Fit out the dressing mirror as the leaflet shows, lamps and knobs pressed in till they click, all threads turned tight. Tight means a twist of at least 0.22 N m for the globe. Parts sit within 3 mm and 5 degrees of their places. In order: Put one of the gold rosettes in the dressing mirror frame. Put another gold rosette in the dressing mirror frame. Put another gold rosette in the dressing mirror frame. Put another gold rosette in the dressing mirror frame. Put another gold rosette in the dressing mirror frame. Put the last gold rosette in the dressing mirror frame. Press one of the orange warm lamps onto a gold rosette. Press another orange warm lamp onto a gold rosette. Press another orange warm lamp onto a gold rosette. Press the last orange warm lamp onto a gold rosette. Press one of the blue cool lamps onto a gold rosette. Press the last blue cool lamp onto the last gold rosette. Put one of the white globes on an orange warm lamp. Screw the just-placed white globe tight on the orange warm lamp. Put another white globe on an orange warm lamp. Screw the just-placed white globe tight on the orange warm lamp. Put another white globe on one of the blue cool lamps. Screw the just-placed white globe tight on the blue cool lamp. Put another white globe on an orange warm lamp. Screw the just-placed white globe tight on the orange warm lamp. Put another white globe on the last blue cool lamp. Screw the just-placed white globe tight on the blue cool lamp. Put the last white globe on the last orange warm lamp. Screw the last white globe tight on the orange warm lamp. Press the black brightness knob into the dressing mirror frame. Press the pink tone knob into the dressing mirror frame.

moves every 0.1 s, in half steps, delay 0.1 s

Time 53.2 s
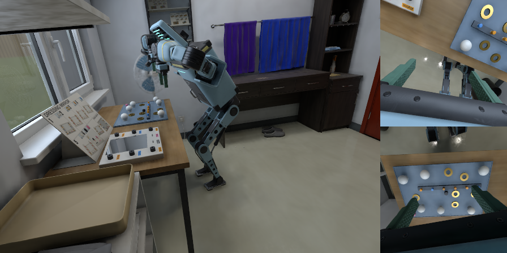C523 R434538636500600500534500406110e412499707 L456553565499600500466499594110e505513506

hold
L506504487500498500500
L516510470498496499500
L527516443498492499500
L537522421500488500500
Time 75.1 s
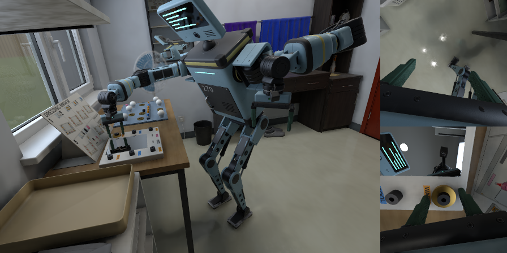C523 R388604504500600500410500456060e422540573 L568574419500600500415500552110e640501443

R500472500
R505462511500502500500
R510464531500506500500
R521470558500512500500
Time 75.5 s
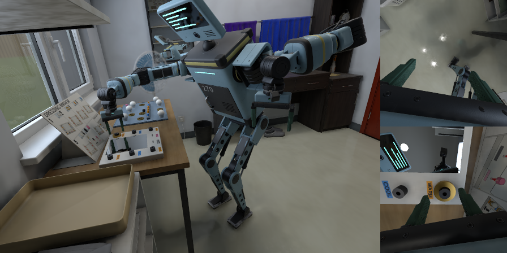C523 R389598507500600500410500457060e421537577 L568574419500600500415500552110e640501443

R530478584501520498500
R536484600500526500500
R539490605500530500500
R539494605500534500500
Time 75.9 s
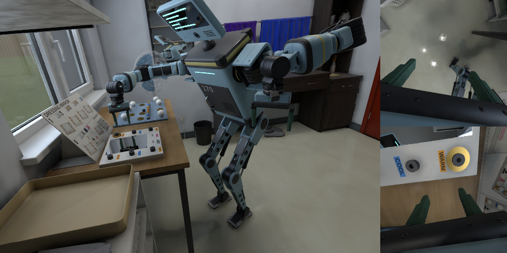C523 R396594527499600500403499474060e420535600 L568574419500600500415500552110e640501443

R538498607501536498500
R538498607501534498500
R541498606501534498500e541490606
R541498606500534500500e549488605
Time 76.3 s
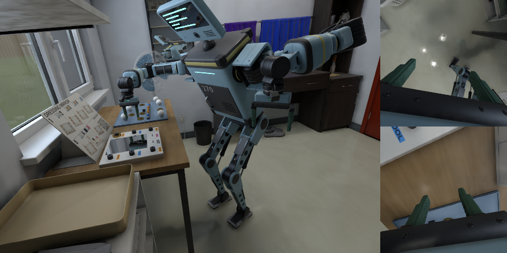C523 R404594550500600500400500500060e427534624 L568574419500600500415500552110e640501443

R539498605500534500500
R539500605501534498500
R539500605501534498500
R538498607500534500500
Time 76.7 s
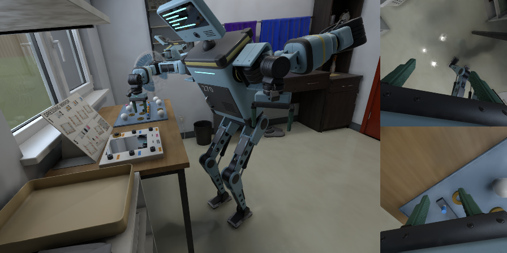C523 R413594573500600500403500525060e440532645 L568574419500600500415500552110e640501443

R538498607500534500500
R538498607501534498500
R538498607503534499500
R539500605503534499500e606494561
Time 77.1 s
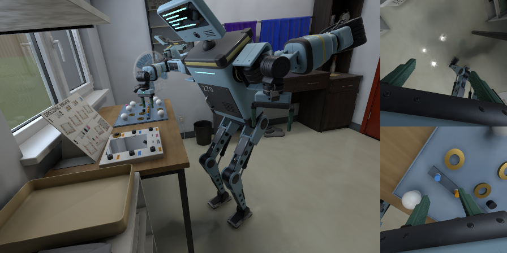C523 R421594596500600500413500549060e461530661 L568574419500600500415500552110e640501443

R539500605500534500500e613496551
R539500602500530500500e611494540
R539500602503524499500e606490529
R533502586503518499500e587492519
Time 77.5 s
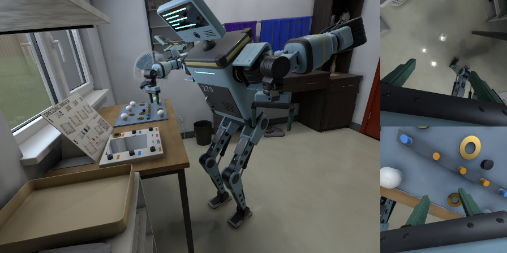C523 R429594618500600500426500567060e485528671 L568574419500600500415500552110e640501443

R523504565501512498500e567496512
R514504539500506500500
R506502516
hold
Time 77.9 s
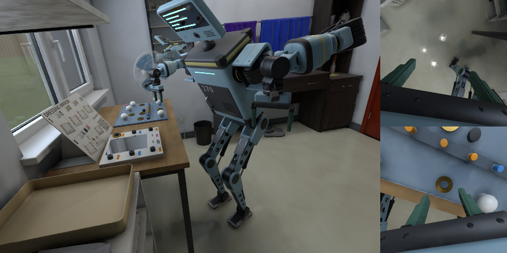C523 R433595628500600500430500571060e494528672 L568574419500600500415500552110e640502443

hold
hold
R500518500
R500538500
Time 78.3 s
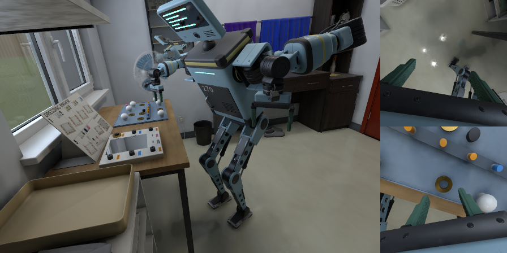C523 R433596628500600500430500571060e494528672 L568574419500600500415500552110e640501443

R500554500
R499560502
R500550500e482506497
R500534500e493510500
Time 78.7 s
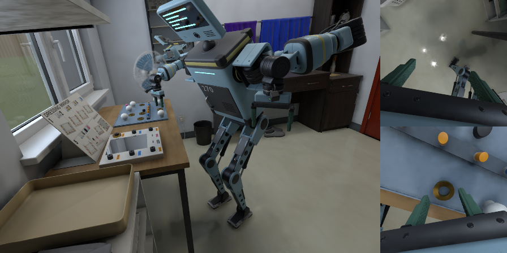C523 R433607628500600500430500572060e491527672 L568574419500600500415500552110e640502443

R500522500
R500518500
R500510500
hold
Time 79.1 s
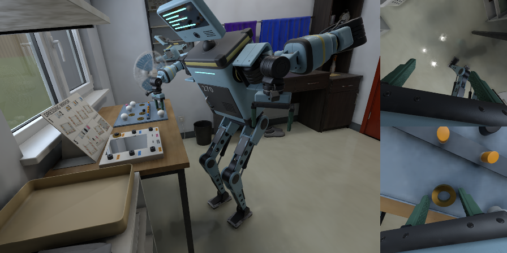C523 R432612628500600500430500572060e489529672 L568574419500600500415500552110e640501443

R500500500
R500500500500500500478
hold
hold
hold
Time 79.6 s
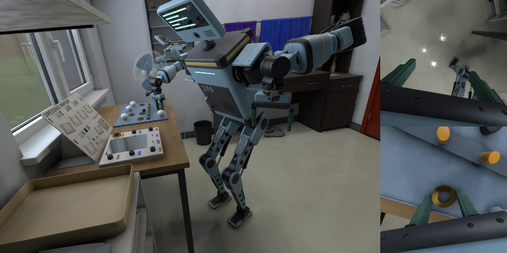C523 R432612628500600500430500572046e489529672 L568574419500600500415500552110e640501443

hold
hold
R499480497
R496458492
R490440472
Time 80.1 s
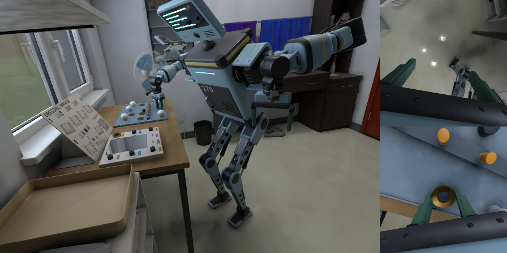C523 R432609627500600500430500572046e490528672 L568574419500600500415500552110e640501443

R483432447e467506494
R476442422e439510490
R473460406e413510479
R475474395e400508470
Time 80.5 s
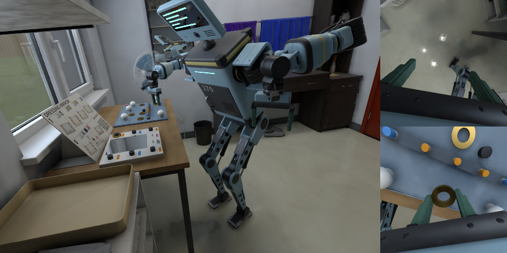C523 R429596615500600500430500571046e483529671 L568574419500600500415500552110e640501443

R478484395498502499500e396508457
R482492393
R485498392
R488502390499500502500
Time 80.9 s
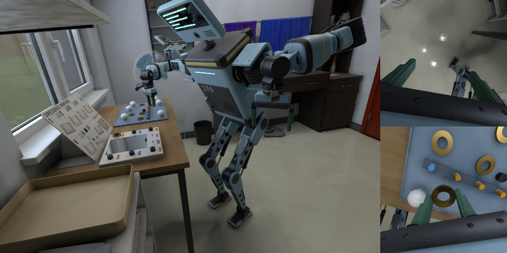C523 R424593592501600500431500572046e461531662 L568574419500600500415500552110e640501443

R491502389
R497500391
R502500392498500499500e421502414
R506502390e427498408
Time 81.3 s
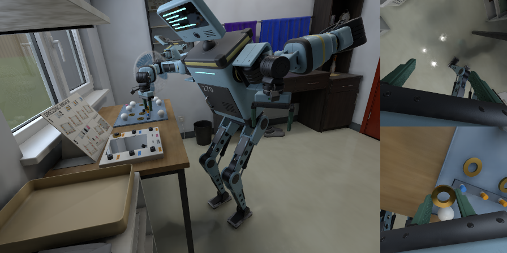C523 R423593569500600501431500572046e441532646 L568574419500600500415500552110e640501443

R508500389
R514502391
R518502393497500501500
R519504394
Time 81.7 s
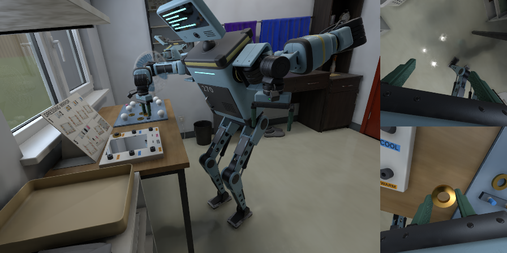C523 R426593545501600501431500572046e427532624 L568574419500600500415500552110e640502443

R524504395
R527508397e477504396
R529514406e485502402
R522518430
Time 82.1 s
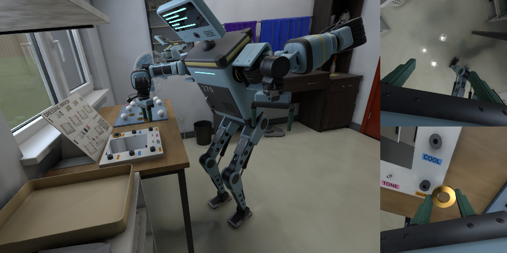C523 R432595520500600500431500572046e420534596 L568574419500600500415500552110e640501443

R515520457
R506512480
hold
R500500500
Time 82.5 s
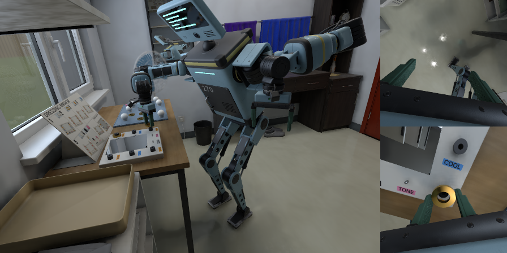C523 R434597514500600500431500572046e420536589 L568574419500600500415500552110e640502443

hold
R502502501
R502504501
R501508503
R501510503
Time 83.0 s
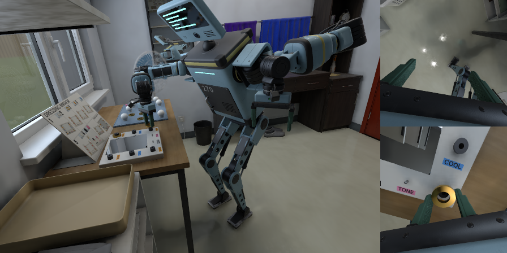C523 R434598515500600500431500572046e420536590 L568574419500600500415500552110e640502443

R502512501
R500512500
R500510500
R500510500
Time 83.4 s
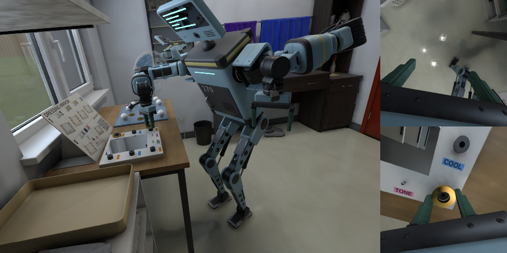C523 R434601515500600500431500572046e420538590 L568574419500600500415500552110e640502443

R501512498
R501512498
R500510500
R500510500
